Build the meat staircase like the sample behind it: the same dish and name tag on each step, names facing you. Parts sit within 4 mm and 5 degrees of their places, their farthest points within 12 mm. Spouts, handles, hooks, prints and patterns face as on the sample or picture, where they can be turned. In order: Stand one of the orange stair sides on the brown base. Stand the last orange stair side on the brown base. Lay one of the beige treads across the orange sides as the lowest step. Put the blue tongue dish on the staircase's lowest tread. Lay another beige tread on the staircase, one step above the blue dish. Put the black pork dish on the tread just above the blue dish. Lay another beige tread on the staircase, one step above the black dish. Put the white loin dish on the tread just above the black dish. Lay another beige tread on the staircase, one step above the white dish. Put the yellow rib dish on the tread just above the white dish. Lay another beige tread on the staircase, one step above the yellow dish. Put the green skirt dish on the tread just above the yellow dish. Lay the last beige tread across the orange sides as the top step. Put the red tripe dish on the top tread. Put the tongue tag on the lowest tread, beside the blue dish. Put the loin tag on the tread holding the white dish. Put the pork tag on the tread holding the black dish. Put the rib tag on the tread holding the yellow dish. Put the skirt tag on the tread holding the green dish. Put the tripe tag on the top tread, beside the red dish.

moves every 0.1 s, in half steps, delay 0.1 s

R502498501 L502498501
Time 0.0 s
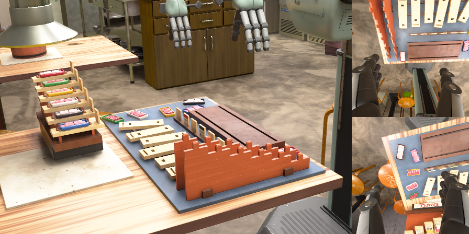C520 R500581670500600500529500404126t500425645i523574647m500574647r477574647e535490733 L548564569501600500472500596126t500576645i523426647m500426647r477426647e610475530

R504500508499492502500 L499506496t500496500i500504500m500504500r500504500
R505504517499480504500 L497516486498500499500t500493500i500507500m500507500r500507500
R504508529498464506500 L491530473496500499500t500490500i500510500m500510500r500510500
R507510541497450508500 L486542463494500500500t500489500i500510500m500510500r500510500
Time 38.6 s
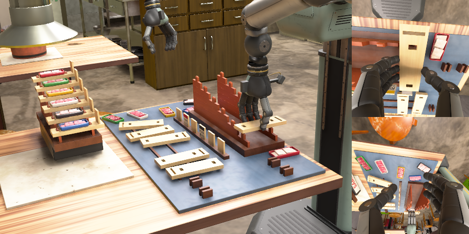C520 R484593693515596479581500559058t500461645i523537647m500537647r477537647e528509758 L558627579500600500539500408044t500532644i523470646m500470646r477470646e583524518

L500506500
L500506500
L503508499
L503510499
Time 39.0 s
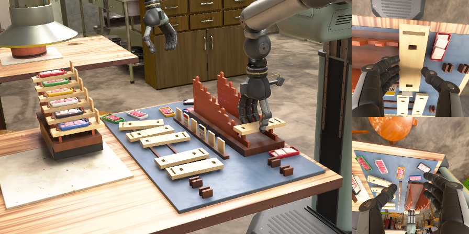C520 R484593693515596479581500559058t500461645i523537647m500537647r477537647e528509758 L558629579500600500539500408044t500532644i523470646m500470646r477470646e582525518

L503510499
L503508499
L503508499
L502510501
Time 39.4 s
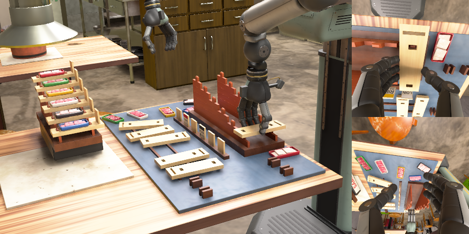C520 R484593693515596479581500559058t500461645i523537647m500537647r477537647e528509758 L558631579500600500539500408044t500532644i523470646m500470646r477470646e582526519

L502510501
L503510499
L503510499
L503508499
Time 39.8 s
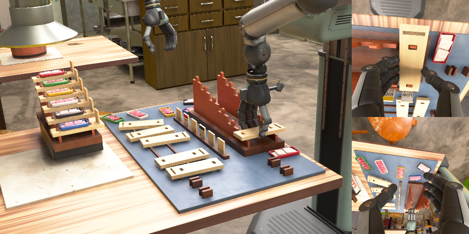C520 R484593693515596479581500559058t500461645i523537647m500537647r477537647e528509758 L558633579500600500539500408044t500532644i523470646m500470646r477470646e581528519

hold
hold
Rt500489500i500511500m500511500r500511500
Rt500488500i500515500m500515500r500515500
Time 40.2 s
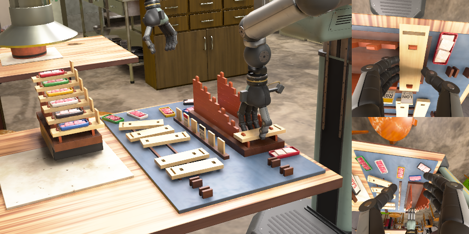C520 R484593693515596479581500559058t500461645i523537647m500537647r477537647e528509758 L558634579500600500539500408044t500532644i523470646m500470646r477470646e581529519

Ri500516500m500516500r500516500
Ri500516499m500512500r500516499
Ri500516498r500516498
Ri500516497r500516497
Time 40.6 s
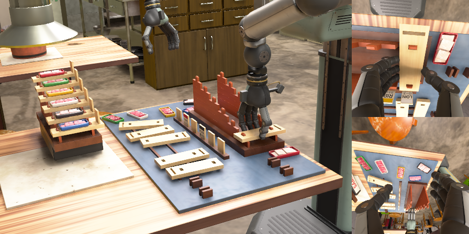C520 R484593693515596479581500559086t500450645i523556647m500554647r477556647e528509758 L558634579500600500539500408044t500532644i523470646m500470646r477470646e581529519

Ri500516496m500501499r500516496
Ri500515495r500515495
Ri500515494r500515494
Ri500512495r500512495
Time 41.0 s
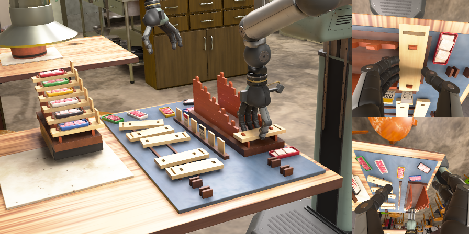C520 R484593693515596479581500559088t500450645i523574642m500556647r477574642e528509758 L558634579500600500539500408044t500532644i523470646m500470646r477470646e581529519

Ri500509496r500509496
Rt500501500i500506498r500506498
Ri500505498r500505498 L503502499t500484496i500509498m500510498r500509498
Rt500502499i500504498r500504498 Lt500495499i500503499m500503499r500503499
Ri500504498r500504498 Lt500501500i500499500m500499500r500499500
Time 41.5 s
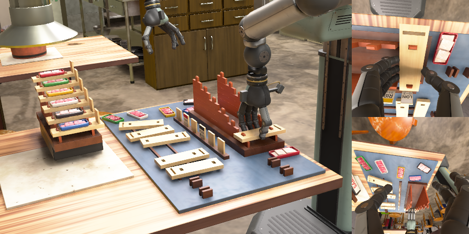C520 R484593693515596479581500559088t500450645i523586638m500556646r477586638e528509758 L558635579500600500539500408045t500532644i523470646m500470646r477470646e581529519

Rt500499500i500504499r500504499
Ri500503499r500503499 Li500499500m500499500r500499500
Ri500503499r500503499 Lt500501500i500499500m500499500r500499500
Ri500504498r500504498 L501496498t500502500i500498500m500498500r500498500
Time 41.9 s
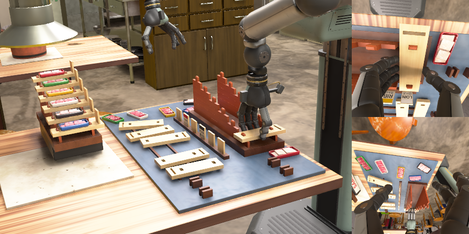C520 R484593693515596479581500559089t500449645i523592636m500556646r477592636e528509758 L558635579500600500539500408049t500535644i523468646m500468646r477468646e581529519

Ri500504498r500504498 L502480496502502501500m500498500r500498500
Ri500504498r500504498 L502462492502506501500r500499500e512466495
Ri500504497r500504497 L504450470498524504500i500498500m500498500r500499500e531458482
R505500498i500504497r500504497 L506444445496544507500r500499500e562460466
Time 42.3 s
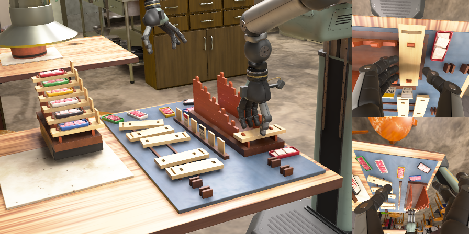C520 R484592693515596479581500559089t500449645i523596633m500556646r477596633e528509758 L558629578500600501535501406051t500536644i523467646m500467646r477467646e583525518

R513510488504500502500i500504497r500504497 L506444427498558508500e587464456
R523522476504500504500e489516495 L506446420498564508500
R539542463508500506500i500502499r500502499e484522492 L507450419500566509500
R548560457512500508500i500502498r500502498e477522484 L506452418502566510500
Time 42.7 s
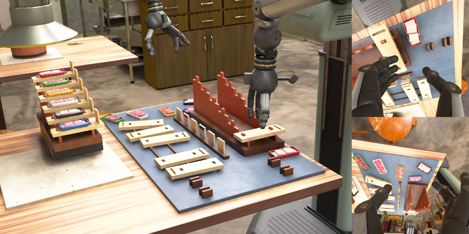C520 R488597690513597481581500559089t500449645i523600630m500556646r477600630e528510758 L558618562494600501492501400053t500536644i523466646m500466646r477466646e600518509

R553568448512502511500i500502498r500502498e466518469 L506454418502566510500
R557576444512502511500i500502498r500502498e456524458 L506456416502568510500
R557576444512500511500i500501499r500501499e448520443 L506456420503568508500
R556578447513500509500i500501500r500501500e443524431 L505456420504568509500
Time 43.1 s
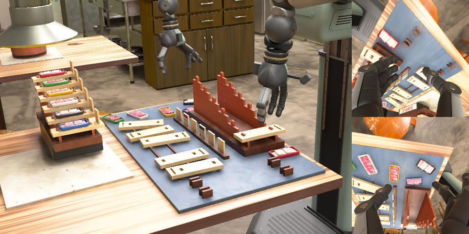C520 R499613679506599491581500558089t500449645i523602628m500556646r477602628e521515752 L559608545488599508446501416053t500536644i523466646m500466646r477466646e626517503

R548576453512500508500e445532423 L505456420505568507500
R543574459510500507500i500501500r500501500 L506458420506568505500
R530560472504500504500 L506460425506564505500
R517544484503500504500 L506462431507560504500
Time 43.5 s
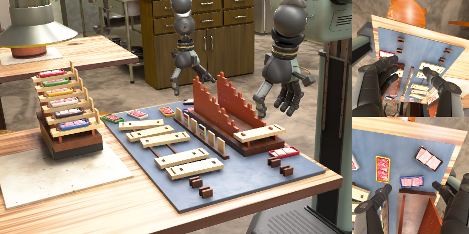C520 R509629669501600499581499558089t500449645i523604628m500556646r477604628e509521736 L560599527490598519412500453053t500536644i523466646m500466646r477466646e639519503

R509522496 L504470448505548503500
R504508502 L503478463504534502500
L505488482500518500500
R501498503
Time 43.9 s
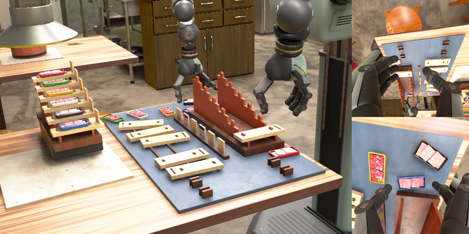C520 R510634668500600500581500558089t500449645i523604628m500556646r477604628e506524731 L561593517495596526402500482053t500536644i523466646m500466646r477466646e637517503

hold
hold
Ri500500499
hold
R498500504i500501498
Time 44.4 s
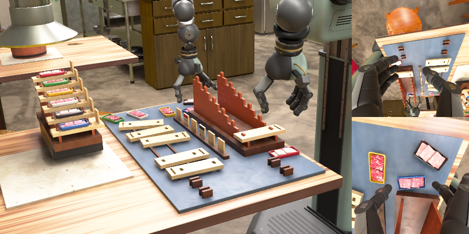C520 R510634668500600500581500558089t500449645i523604628m500556646r477604628e506524731 L561593516495597526401500483053t500536644i523466646m500466646r477466646e637517503

Ri500504496
hold
hold
R502506501r500500499
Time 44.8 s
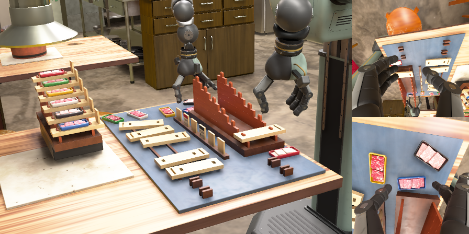C520 R510634668500600500581500558089t500449645i523602630m500556646r477604628e507524731 L561593517495597526401500483053t500536644i523466646m500466646r477466646e637517503

R502514501e498518504
R501524503r500501498e499530506
R501532503498500499500r500504496e500532504
R502532501
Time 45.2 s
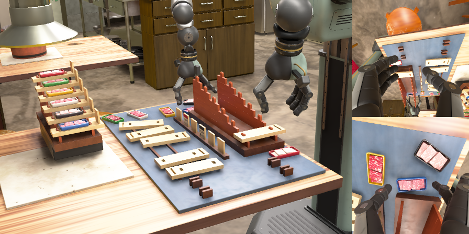C520 R510637668500600500581500558089t500449645i523603629m500556646r477601631e506528732 L561593516495597526401500483053t500536644i523466646m500466646r477466646e637516503

R500526500
R502518501
R502512501
R501506503
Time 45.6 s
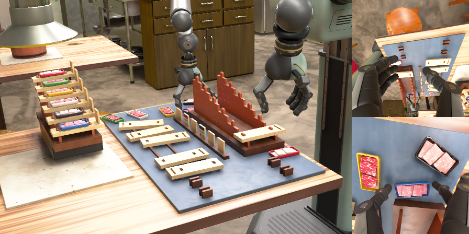C520 R510643668500600499581500558089t500449645i523603629m500556646r477603629e506532731 L561593516495597526401500483053t500536644i523466646m500466646r477466646e637517503

R501502503
hold
hold
Rt500502500m500488500
hold
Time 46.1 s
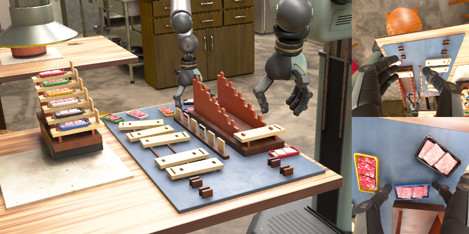C520 R510644668500600499581500558089t500449645i523603629m500556646r477603629e506532731 L561593517495597526401500483053t500536644i523466646m500466646r477466646e637517503

Rm500489500
Rm500490500
Rt500504500m500486500
Rt500507499m500485499
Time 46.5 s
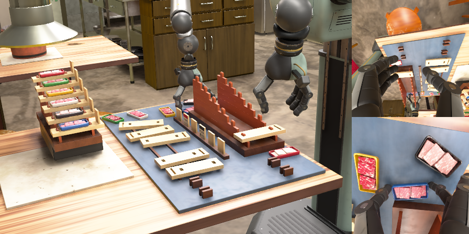C520 R510644668500600499581500558080t500449645i523603629m500546646r477603629e506532731 L561593517495597526401500483053t500536644i523466646m500466646r477466646e637517503

Rt500511499m500485499
Rt500513499m500485499
Rt500515499
hold
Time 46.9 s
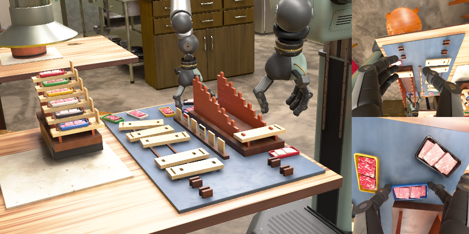C520 R510644668500600499581500558078t500450644i523603628m500545647r477603628e506532731 L561593516495597526401500483053t500536644i523466646m500466646r477466646e637517503

hold
R502480501
R502456501
R502430501
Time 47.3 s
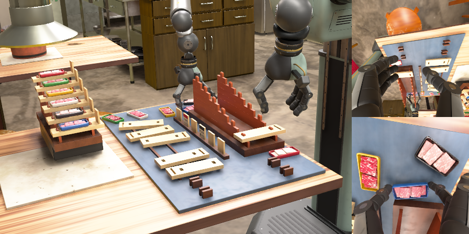C520 R510641668500600499581500558078t500451644i523603628m500546647r477603628e506532732 L561593516495597526401500483053t500536644i523466646m500466646r477466646e637517503

R502408501e510452512
R502392496500498500500e512440513
R505388494500494500500e513442506
R510388485500484500500e512430495
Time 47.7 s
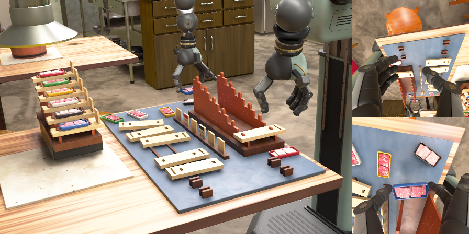C520 R510621667500600499581500559078t500451644i523604628m500546647r477603628e509522735 L561593517495597526401500483053t500536644i523466646m500466646r477466646e637517503

R515396474500476500500e508422479
R524410456500460500500e504418457
R533430443500446500500e500422437
R539454432502436501500e492440422
